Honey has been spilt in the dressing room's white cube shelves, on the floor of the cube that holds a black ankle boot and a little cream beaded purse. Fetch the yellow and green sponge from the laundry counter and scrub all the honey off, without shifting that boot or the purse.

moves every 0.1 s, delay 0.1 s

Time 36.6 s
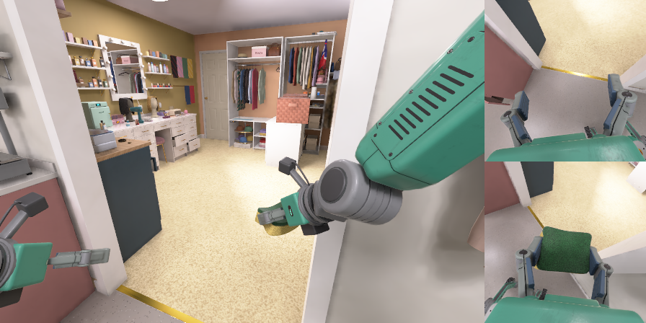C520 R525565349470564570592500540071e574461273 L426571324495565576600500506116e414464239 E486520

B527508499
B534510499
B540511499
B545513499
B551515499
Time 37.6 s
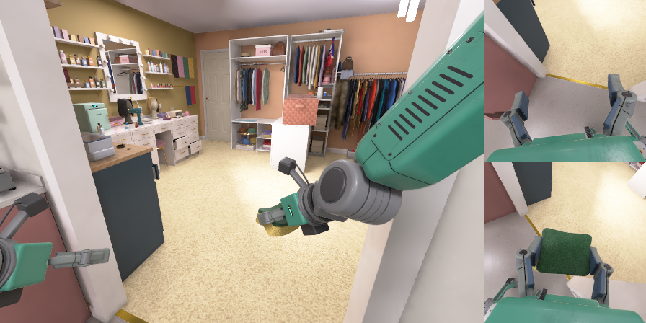C520 R525566349470564570592500540071e574461273 L426571324495565576600500506116e413464239 E486520

B570520499
B570520499
B569520499
B567519499
B565518499
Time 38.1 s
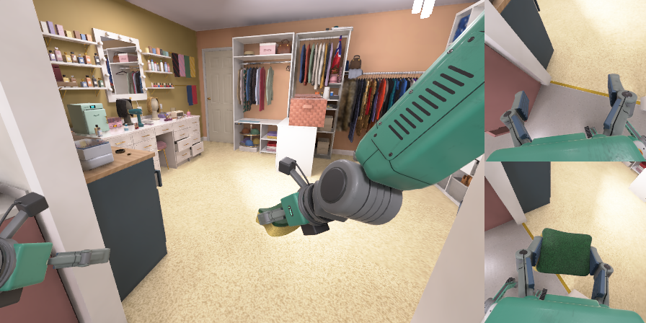C521 R526566348470565570592500540071e574461273 L426571324495565576600500506116e414464239 E486520

B563518499
B558517499
B553515499
B548514499
B542512499
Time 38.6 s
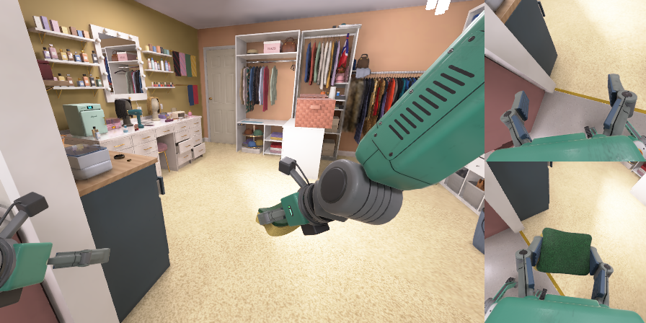C521 R526566348470565570592500540071e575461273 L426571323495565576600500506116e414464238 E486520

B536510499
B529508500
B522507500
B514504500
B507502500
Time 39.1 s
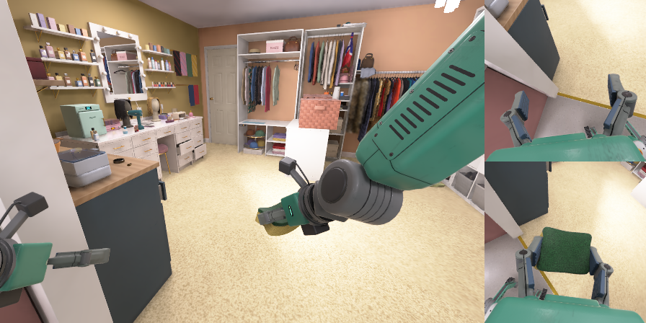C521 R526566348470565570592500540071e575461272 L426571323495565576600500506116e414464238 E486520

B504500499
B507500496
B513499492
B520498489
B527497485
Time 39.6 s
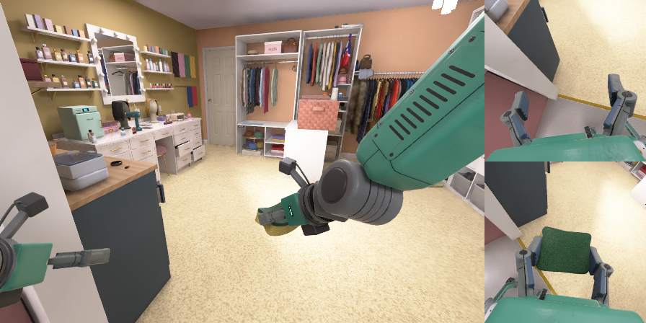C520 R526565349470564570592500540071e574461274 L426570324495564576600500506116e414464240 E486520

B533497482
B539496479
B545495476
B550495473
B555494470
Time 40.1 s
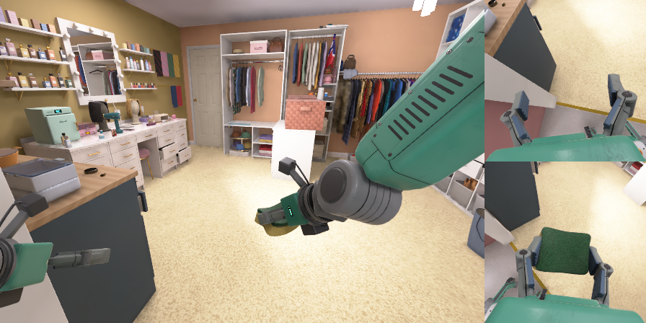C520 R526565349470564570592499540071e575461274 L426571324495565576600500506116e414464240 E486520

B559493468
B562493466
B565493464
B568492463
B571492462
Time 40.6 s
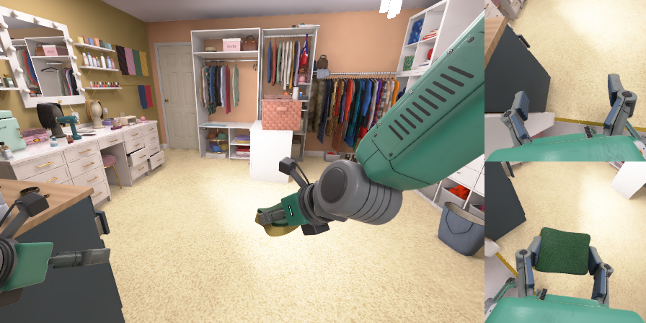C520 R526566349470564570592500540071e575461273 L426571324495565576600500506116e414464239 E486520

B572491461
B573491460
B573491460
B573491460
B573491460
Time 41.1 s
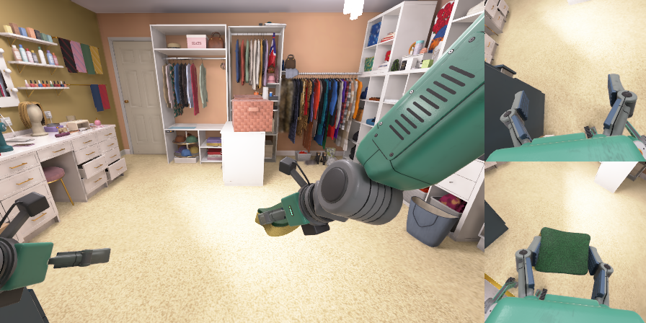C521 R526566349470564570592500540071e575461273 L426571324495565576600500506116e415464239 E486520

B571492461
B568492462
B566492463
B563493465
B559494468
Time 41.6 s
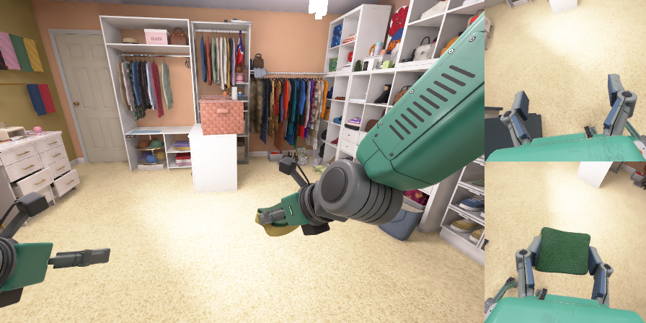C520 R526565348470564570592500540071e575461273 L426571324495565576600500506116e415464239 E486520

B555494470
B551494472
B546495475
B540496478
B534497481
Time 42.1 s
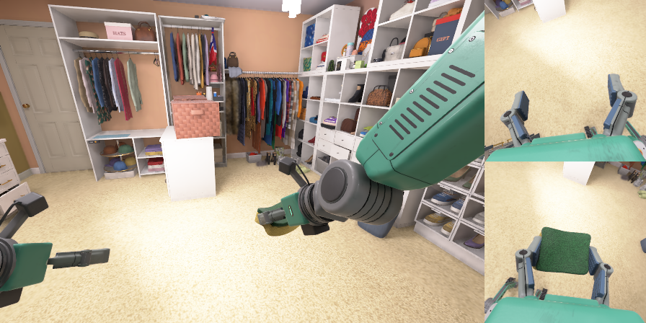C521 R526566348470565570592500540071e575461273 L426571323495565576600500506116e414464238 E486520

B528497485
B522498488
B515499492
B509500495
hold
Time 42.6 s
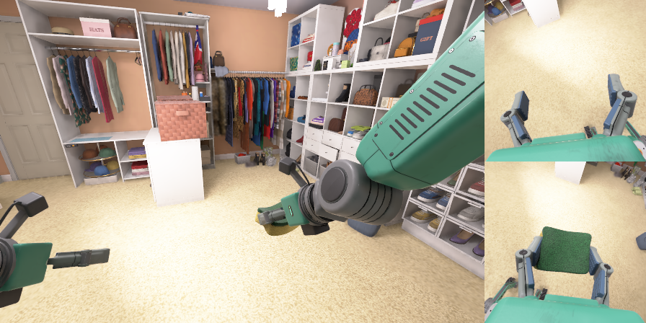C521 R525566348470565570592500540071e574461272 L426571323495565576600500506116e414464238 E486520

B504499498
B510499495
B517499491
B523498488
B529497485
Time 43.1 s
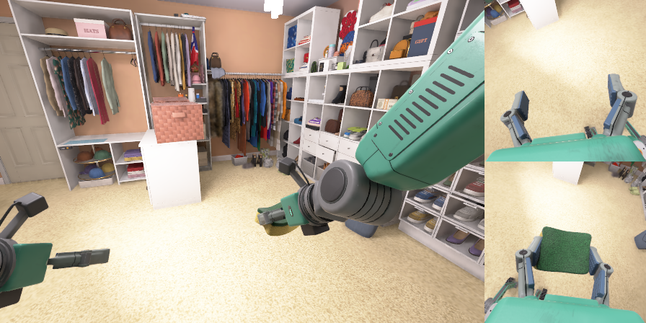C520 R525565349470564570592500540071e574461274 L426571324495565576600500506116e414464240 E486520

B535497482
B541497480
B546497477
B550496474
B555495471
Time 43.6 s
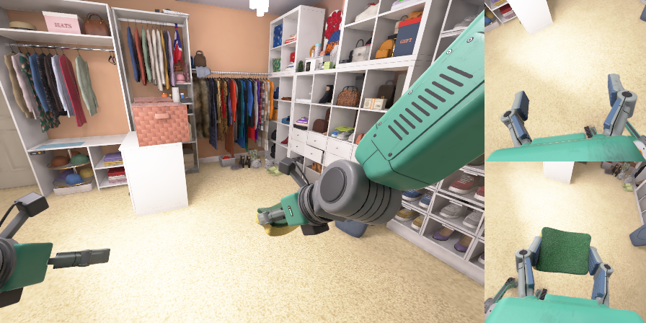C520 R525566349470564570592500540071e574461273 L426571324495565576600500506116e414464239 E486520

B559495470
B563494468
B565494466
B568493465
B570493464
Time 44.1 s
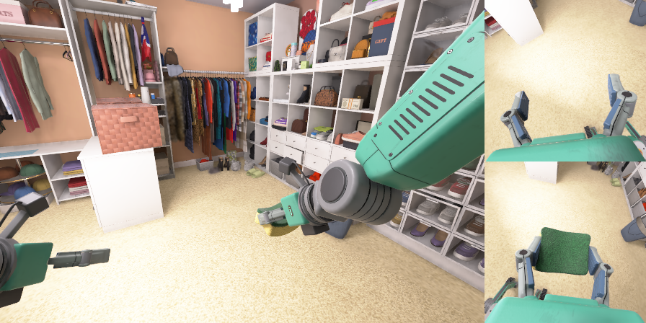C520 R526565349470564570592500540071e575461273 L426571324495565576600500506116e415464239 E486520

B573493463
B574493462
B574493461
B574493461
B574493462
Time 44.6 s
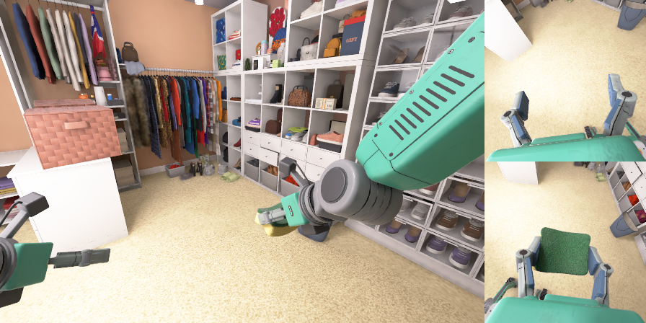C521 R526566349470564570592500540071e575461273 L426571324495565576600500506116e415464239 E486520

B573493463
B570493464
B568493465
B567494465
B564494467
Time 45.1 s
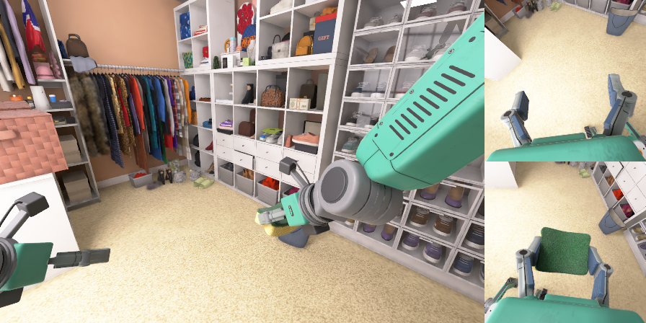C521 R526565348470564570592500540071e575461273 L426571324495565576600500506116e415464239 E486520

B559495469
B556495471
B551496474
B547496476
B541497479
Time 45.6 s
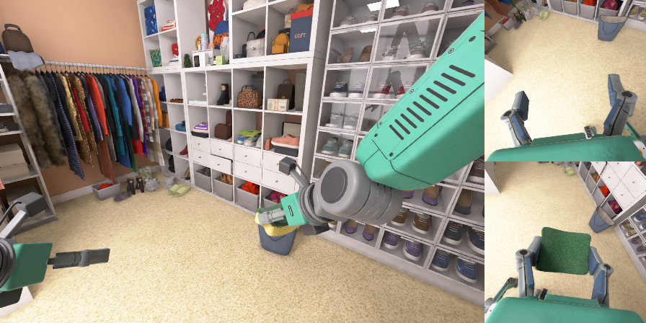C521 R526566348470564570592500540071e575461273 L426571323495565576600500506116e414464239 E486520

B536497481
B530497484
B524498487
B518499491
B513499494
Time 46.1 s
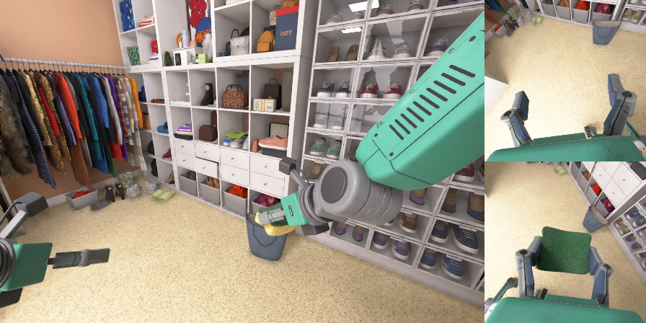C521 R526566348470565570592500540071e574461272 L426571323495565576600500506116e414464238 E486520

hold
hold
hold
hold
hold
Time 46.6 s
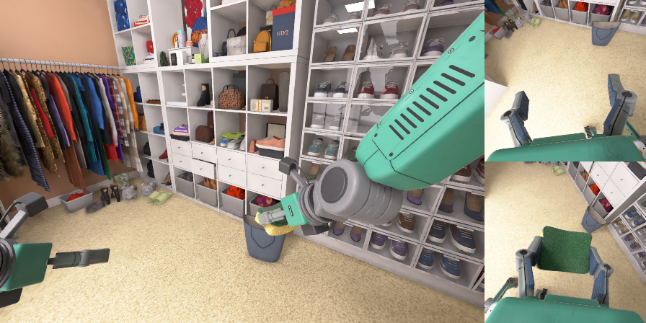C520 R525565348470564570592500540071e574461273 L426571323495565576600500506116e414464239 E486520

hold
B502500500
B505502500
B509503500
B514505501
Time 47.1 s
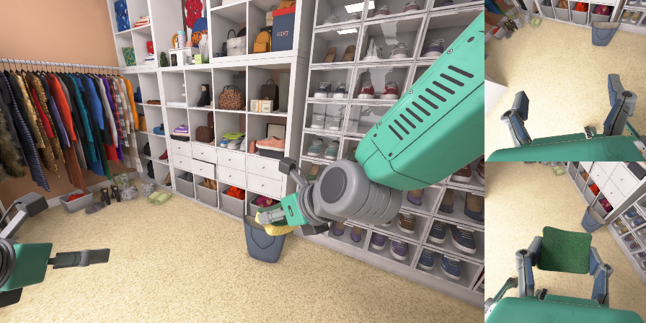C520 R525565349470564570592500540071e574461273 L426571324495565576600500506116e414464239 E486520

B519506501
B523508501
B527509501
B531510502
B535511502
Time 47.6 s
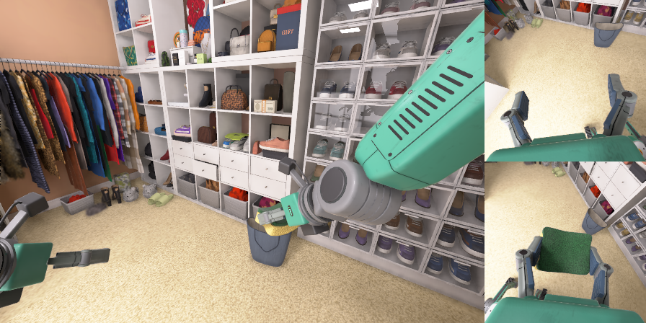C520 R525566349470564570592500540071e574461273 L426571324495565576600500506116e413464239 E486520

B539513502
B543515502
B546516502
B550516503
B553517503
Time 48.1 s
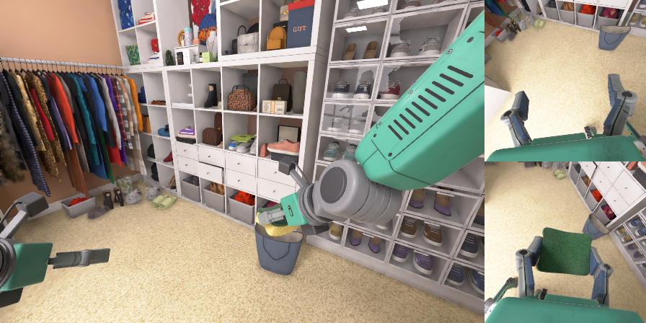C520 R525566349470564570592500540071e574461273 L426571324495565576600500506116e413464239 E486520

B556518503
B558520503
B561521503
B564521503
B565521503
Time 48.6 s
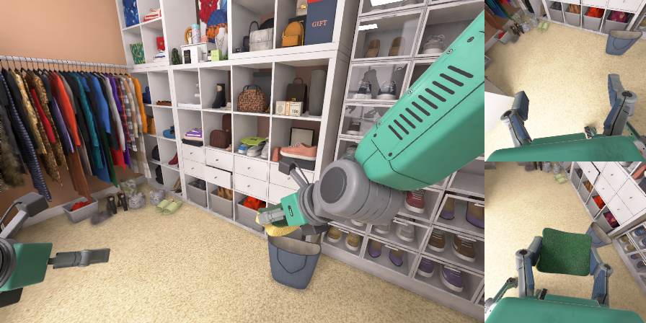C520 R525566349470564570592500540071e574461273 L426571324495565576600500506116e413464239 E486520

B567523503
B569523503
B570523504
B571524504
B572524504
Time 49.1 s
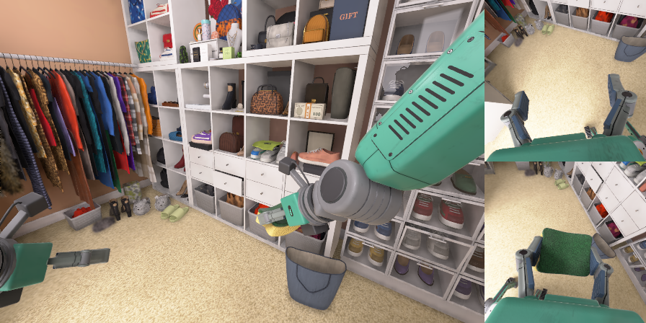C520 R525566349470564570592500540071e574461273 L426571324495565576600500506116e414464239 E486520

B572524503
B573524504
B573525504
B572524504
B571524503
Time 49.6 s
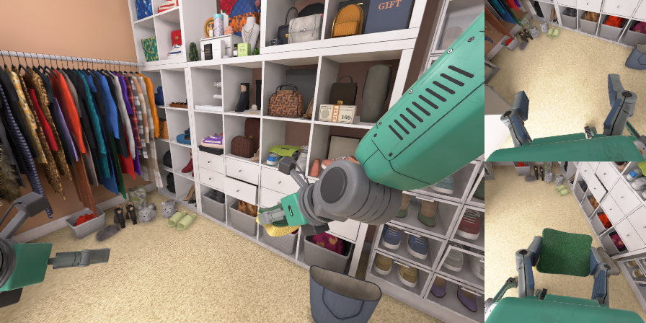C521 R525566348470564570592500540071e574461273 L426571324495565576600500506116e414464239 E486520

B570523503
B569523503
B567522504
B566522504
B564521503
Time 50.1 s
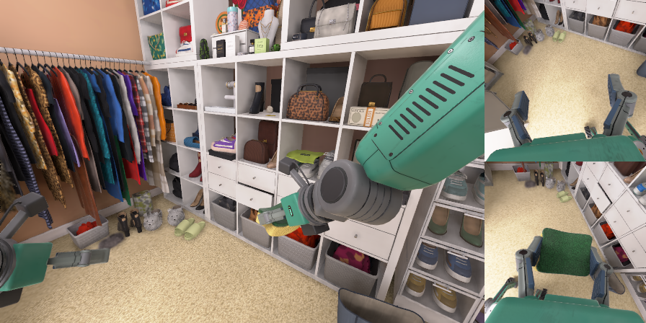C521 R526566348470564570592500540071e574461273 L426571323495565576600500506116e414464239 E486520

B562521503
B558520503
B556519503
B553517502
B550516502
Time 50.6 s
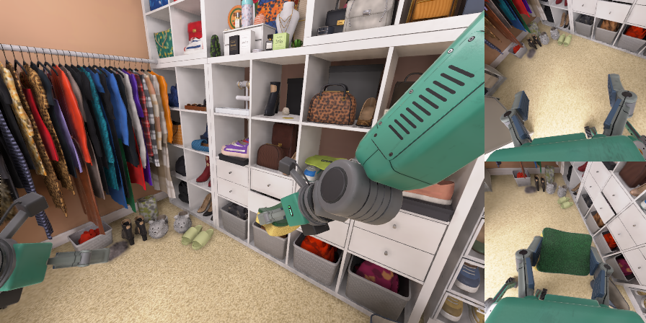C521 R526566348470564570592500540071e574461273 L426571323495565576600500506116e414464239 E486520

B547515502
B543515503
B539513502
B535512502
B532511502
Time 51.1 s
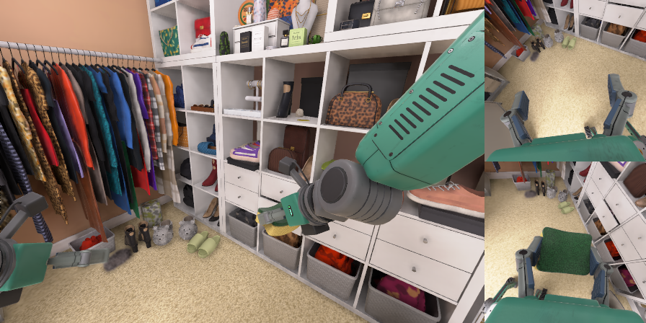C521 R526566348470565570592500540071e575461273 L426571323495565576600500506116e414464238 E486520

B528509501
B523507501
B518506501
B514505501
B510503500
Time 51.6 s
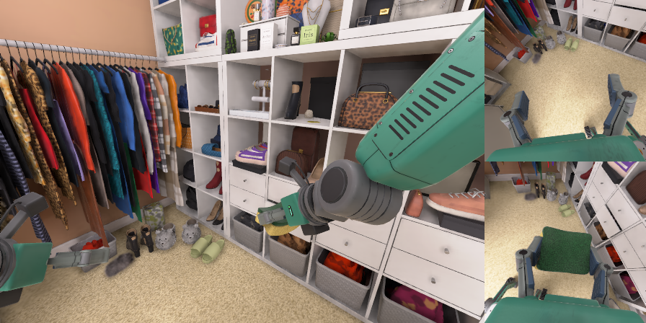C521 R526566348470565570592500540071e575461273 L426571323495565576600500506116e414464238 E486520

B506502500
hold
B504502497
B508505493
B514508489
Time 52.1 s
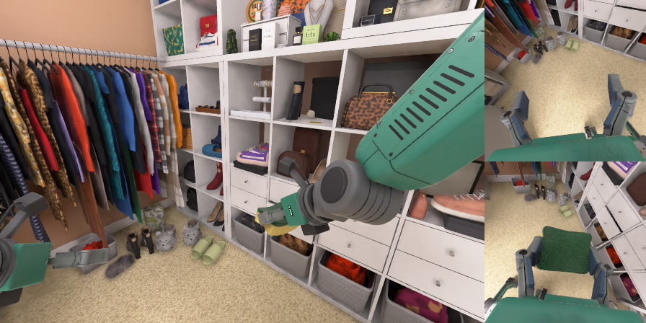C520 R525565349470564570592500540071e574461273 L426571324495565576600500506116e414464239 E486520

B519511485
B524513481
B528515478
B533518474
B537520470
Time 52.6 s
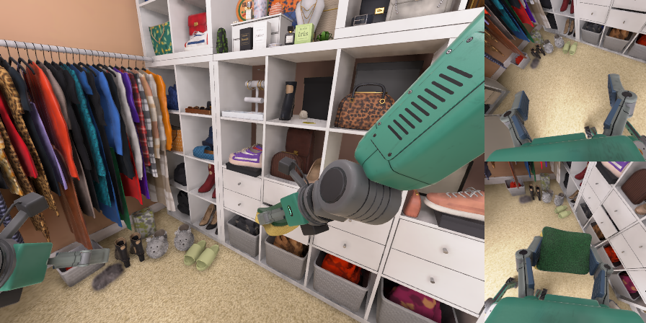C520 R525566349470564570592500540071e574461273 L425571324495565576600500506116e413464239 E486520

B542522467
B546523464
B549525461
B552527459
B555529457
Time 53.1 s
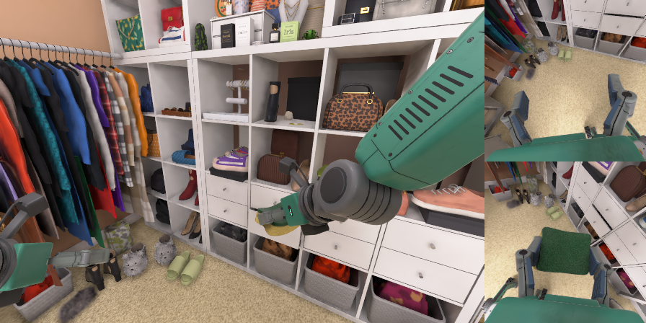C520 R525566349470564570592500540071e574461273 L426571324495565576600500506116e414464239 E486520

B559530454
B561531452
B563531451
B564532450
B566533448
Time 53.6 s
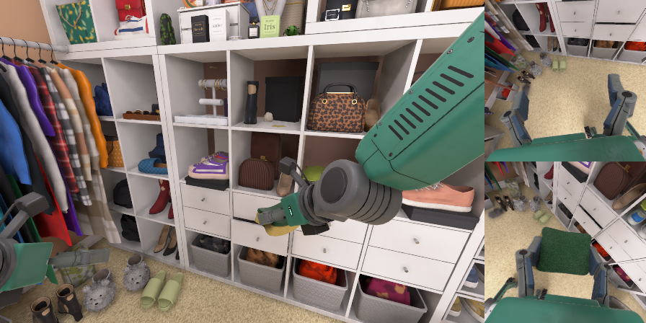C520 R526566349470564570592500540071e575461273 L426571324495565576600500506116e414464239 E486520

B566533448
B567534447
B567534447
B567534448
B566533449
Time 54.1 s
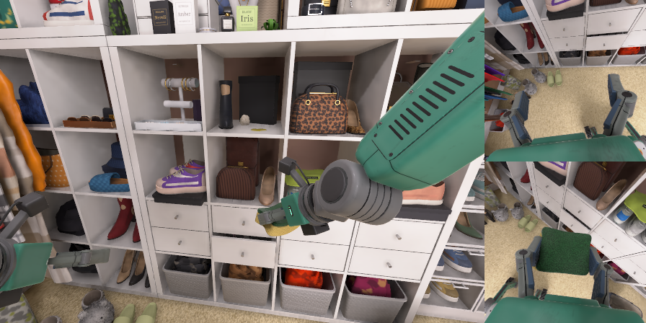C520 R526565349470564570592500540071e575461273 L426571324495565576600500506116e414464239 E486520

B565533449
B563532450
B562531451
B560530453
B557529456
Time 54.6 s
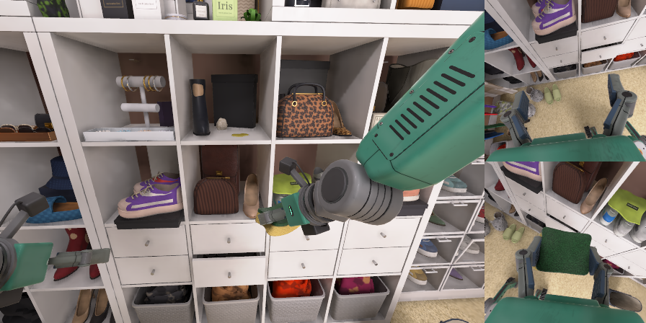C520 R526565349470564570592500540071e575461273 L426571324495565576600500506116e415464239 E486520

B554528457
B551526460
B547524463
B544523465
B539521468
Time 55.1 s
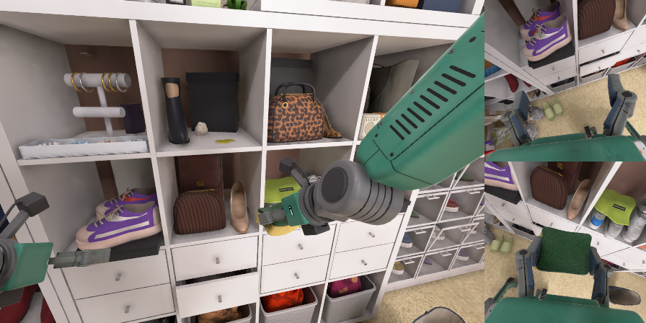C521 R526565348470564570592500540071e575461273 L426571324495565576600500506116e415464239 E486520

B535519472
B531516476
B526514480
B521511483
B516509486
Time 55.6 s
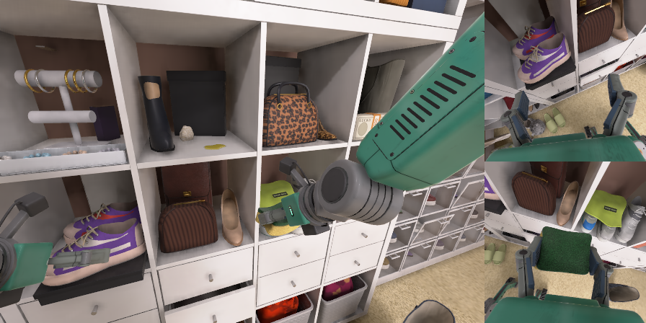C521 R526566348470565570592500540071e575461273 L426571323495565576600500506116e415464239 E486520

B512506491
B506504495
hold
hold
hold
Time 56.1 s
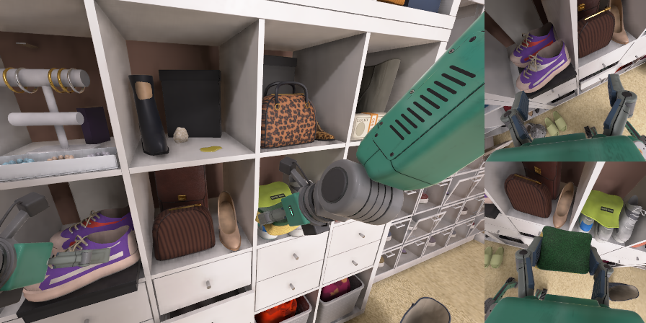C521 R526566348470565570592500540071e575461273 L426571323495565576600500506116e415464239 E486520

hold
hold
hold
hold
E505500
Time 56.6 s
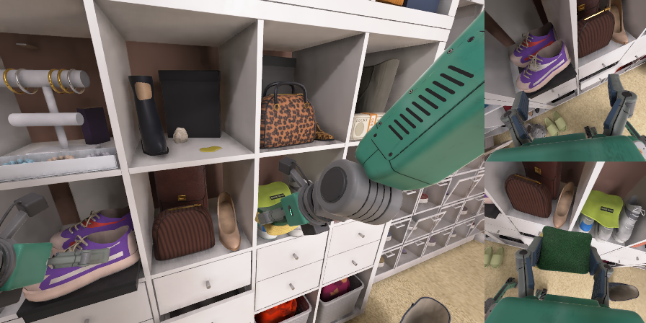C521 R525566349470564570592500540071e574461273 L426571324495565576600500506116e414464239 E486520

E524500
E548500
E563500
E557500
hold
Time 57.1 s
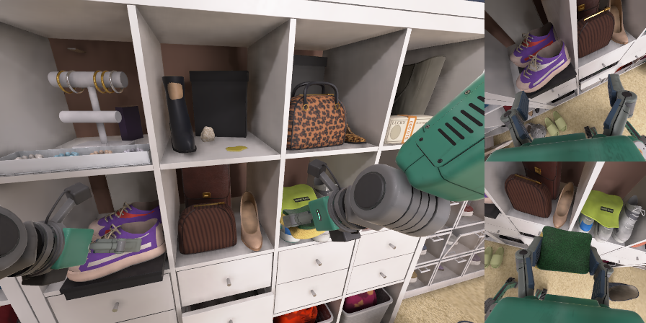C521 R543566344481564574597500526071e580461262 L441571334507565576600500491116e417464252 E495520

hold
hold
hold
hold
hold
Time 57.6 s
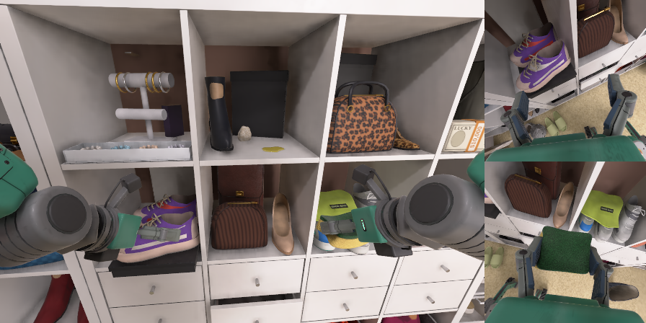C521 R558566338490564576599500513071e584461252 L455571341516565574598500479116e420464263 E502520

hold
R500497499 L500497499
R500493499e500495502 L500493499e500495502
R500487499e500489503 L500487499e500489503
R500481499e500483503 L500481499e500483503
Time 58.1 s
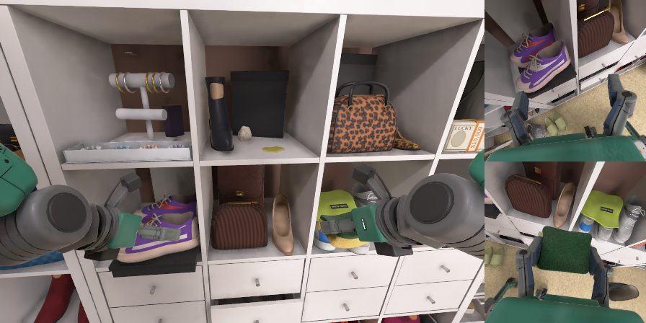C521 R558565338490565576599500513071e584461252 L455570341516565574598500479116e420464263 E502520

R500476499e499479500 L500476499e501479500
R500471499e498477496 L500471499e501476496
R501473498e499478498 L500473499e501478498
R501477498e500480501 L500477498e501480501
R500479500e500481503 L501479499e500481502
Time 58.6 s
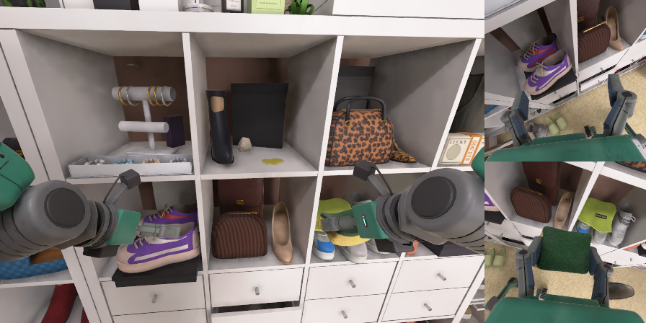C520 R558564338490564576599500513071e583461250 L455569342516565575598500479116e421463261 E502520

R500478500e500480502 L501478500e500480502
R500478499e500480502 L500478499e500480502
R500479498e500480503 L500479498e500480503
R500480498e500481504 L500479499e500481503
R500478499e500480502 L500478499e500480502
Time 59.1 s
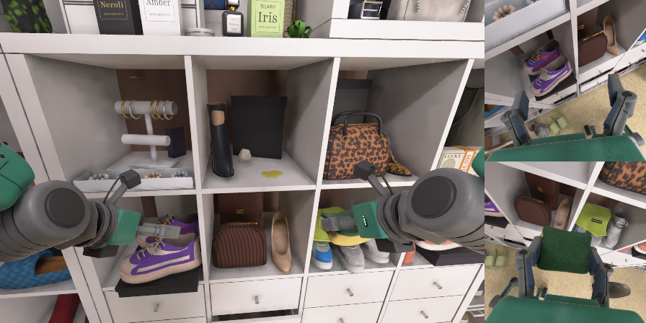C520 R558564338490564576599500513071e583461250 L455569341516565575598500479116e421463261 E502520

R500477499e500480501 L500477499e500480501
R500478499e500480502 L500478499e500480502
R500479499e500481503 L500479499e500481503
R500480499e500481504 L500480499e500481504
R500482499e501482507 L501483499e500482507
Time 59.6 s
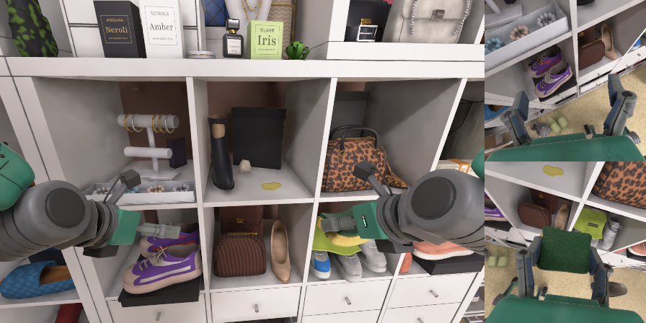C520 R558564338490564576599500513071e583461250 L455569341516565574598500479116e420463261 E502520

R500488499e502486508 L501488499e500487508
Re501495506 L500494499e500495505
hold
hold
hold
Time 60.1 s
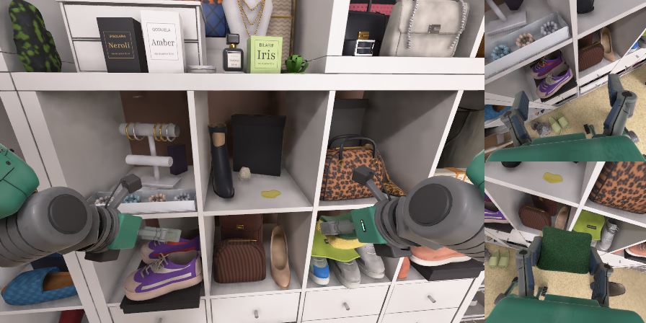C521 R557566338490565576599500513071e584461252 L455571341516565574598500479116e420464263 E502520

hold
R497498503501500500500
R492498508502500500500e502504511
R485497516504499501500e506509520
R479497524507499502500e509513528
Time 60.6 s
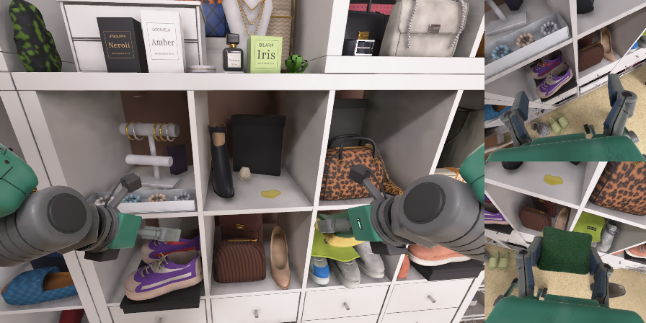C520 R556566340490564577599499513071e584462254 L455571341516565574598500479116e420464263 E502520

R473497530508499502500e509519536
R470497534509499501500e501520537
R471497532509499501500e491518532
R475497526508499501500e487515525
R481496518506499501500
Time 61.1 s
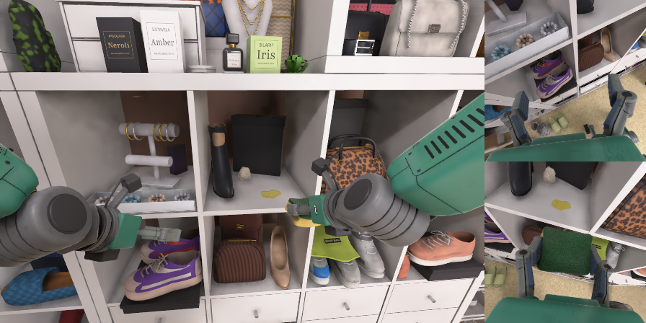C521 R542565356488552584599500515071e584470270 L455571341516565574598500479116e420464263 E502520

R489497510504499501500
R495497504
hold
hold
hold
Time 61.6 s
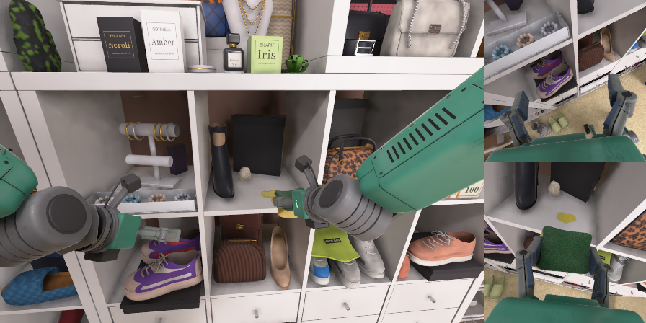C521 R537565362486547587599500516071e581474274 L455571341516565574598500479116e420464263 E502520

hold
hold
Re513507507
Re528514513
Re534518515
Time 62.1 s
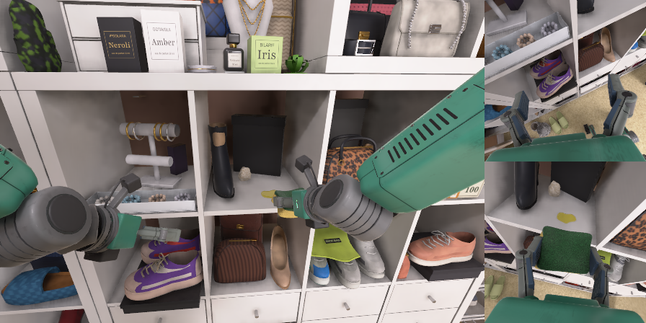C521 R537564362486547587599500516071e584474275 L455571341516565574598500479116e421464263 E502520

Re534521515
R501499499e534524515
R500499503e522519513
R498500509499500500500e505511510
R494502520498500500500e491507510
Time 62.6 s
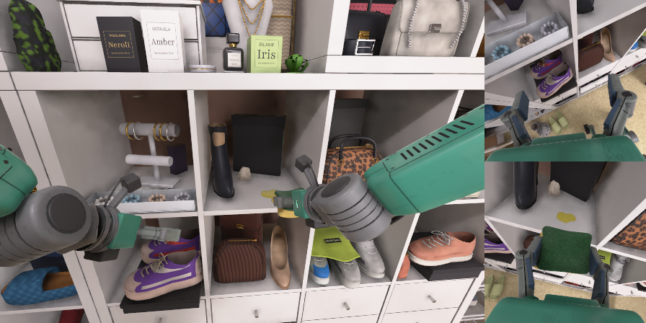C521 R537565363486547587599500516071e600484282 L455571341516565574598500479116e420464263 E502520

R491504531497500500500
R489505538495500499500
R489505541495500499500
R489505542495500499500
R489506542495500499500
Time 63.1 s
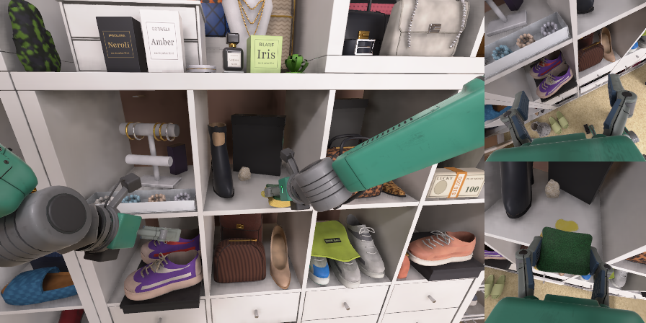C521 R532567380487553584599500515071e590488288 L455571341516565574598500479116e420464263 E502520

R489506541495500499500
R490505540496500500500
R491506534497500500500e469522515
R493509526e479524515
R496511518e489524514
